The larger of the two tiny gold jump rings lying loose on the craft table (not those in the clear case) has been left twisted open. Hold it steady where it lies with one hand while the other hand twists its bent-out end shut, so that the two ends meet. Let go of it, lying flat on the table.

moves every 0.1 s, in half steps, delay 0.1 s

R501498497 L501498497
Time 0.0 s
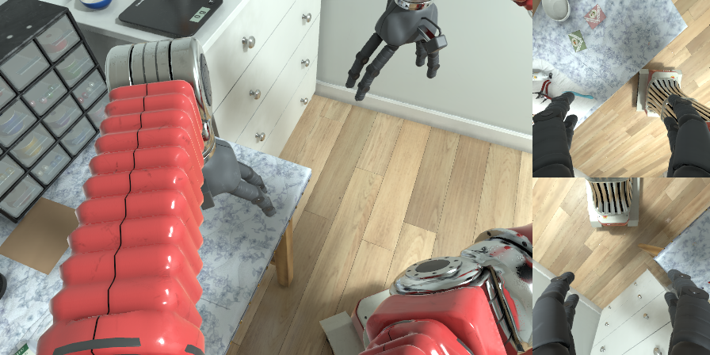C556 R548617382500600500406500466126t518426647i518574647m482574647r482426647e621593395 L473610308500600500594500534126t518574647i518426647m482426647r482574647e487548227

Lt500492503i500504502m500504502r500496502
Lt500463510i500514506m500514506r500486506
R500496500 Lt500431507i500537510m500537510r500463510
L500496500t500408490i500558508m500558508r500442508
Lt500420476i500547505m500547505r500453505
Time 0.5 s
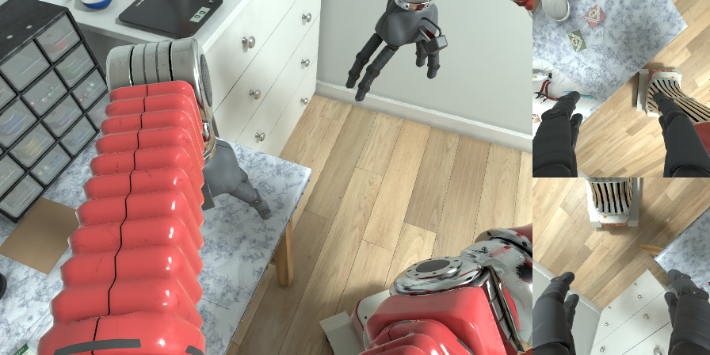C556 R549617382500600500406500466126t518426647i518574647m482574647r482426647e621593395 L473610308500600500594500534105t518554654i518433650m482433650r482567650e487549227

Lt500452478
hold
Lt499484488i500521497m500505499r500491498
Lt495495495i500532488m500512490r500488490
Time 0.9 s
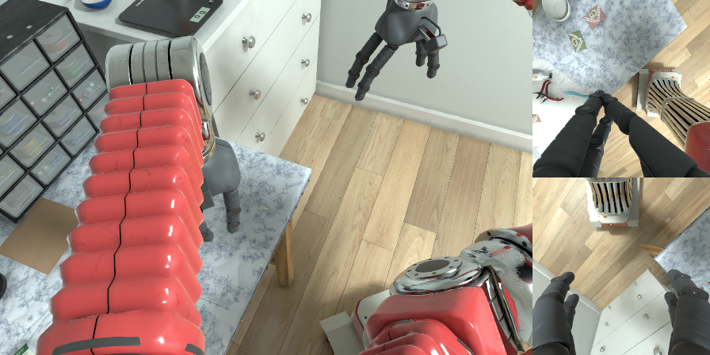C556 R548617382500600500406500466126t518426647i518574647m482574647r482426647e621593395 L473610308500600500594500534000t518478644i518467658m482483657r482517657e487548227

Lt488510500i500526472m500510472r500491472
Lt484521502i500522456m500504458r500498458
Li500514459m500496463r500503463
Lt495511500m500495474r500505477
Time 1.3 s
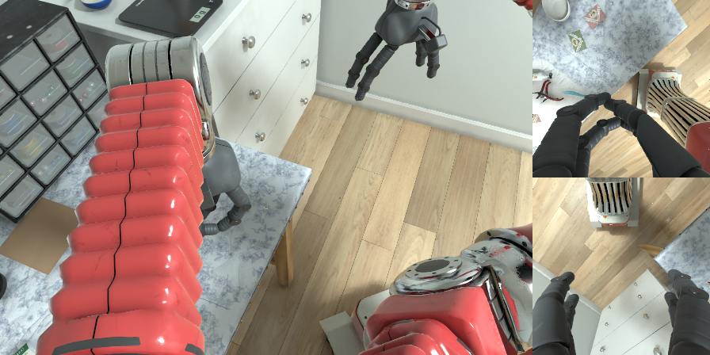C556 R548617382500600500406500466126t518426647i518574647m482574647r482426647e621593395 L473610308500600500594500534000t507486644i518483641m482494635r482506635e487548227

Lt497507500i500496489r500504492
Lt498504500i500497495m500498495r500504497
Lm500499498r500502496
R490496495500500506500e503494501 L501502504503506501500t500499500i500500498e489512498
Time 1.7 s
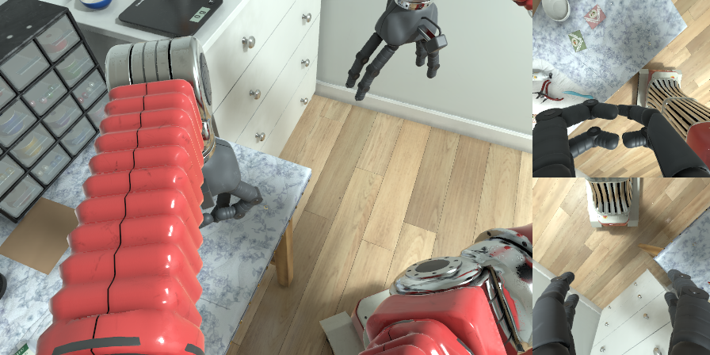C556 R548617382500600500406500466126t518426647i518574647m482574647r482426647e621593395 L473610308500600500594500534000t501500645i518489612m482490610r482510612e487548227

R475494489498500513500e507486502 L504506511504514507500e472532497
R456494481496502525500e511482502 L505514521508528512500e464540500
R437498477496502537500e514490504 L507524533512538515500t500499501i500501499e466536501
R430504473496504544500e508516506 L511534538516544516500t500500501
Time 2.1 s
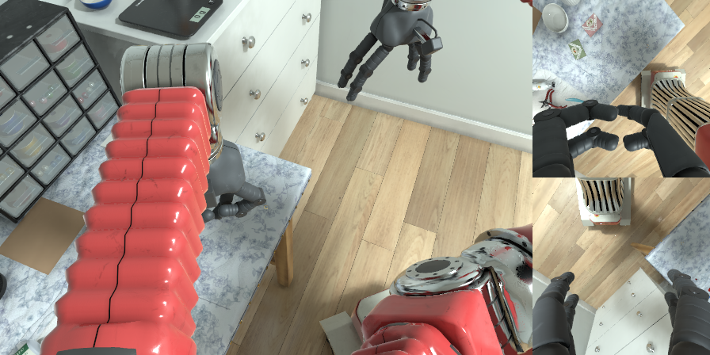C556 R544617380493600499406493467126t518426647i518574647m482574647r482426647e622591395 L473612310497600502596503526000t500500646i518488609m482489608r482511608e482554227

R429510471494504544500e504540507 L511542538517548513500
R429516471492504545500e500564506 L506550536517548513500
R433520472494504544500e499574504 L504552537519546512500
R435528471494506544500 L507556538520548510500
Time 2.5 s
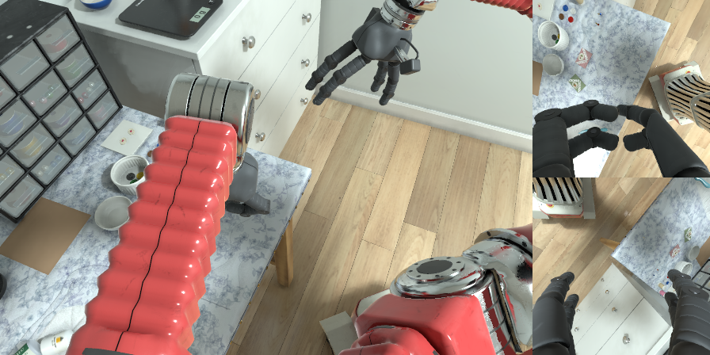C556 R528619374463593496412464470126t518426647i518574647m482574647r482426647e623597396 L474620318489598516599512493000t500500647i518489608m482489608r482511608e475563227

R436530473494506544500 L509558537522550507500
R438534475492506545500 L506562536522548507500
R440540474492508545500 L506566536523548505500
R441546476494508544500 L504570537522550503500
